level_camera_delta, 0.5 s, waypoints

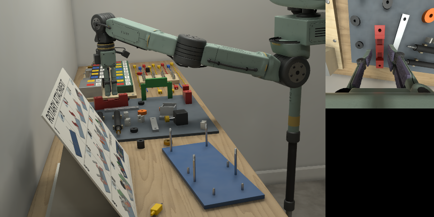R -218 403 1633, 0 100 0, 29 0 -96, 40. Base. Camera 483, -1 29 96, 100 5 0

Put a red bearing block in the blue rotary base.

R501541500500500500500
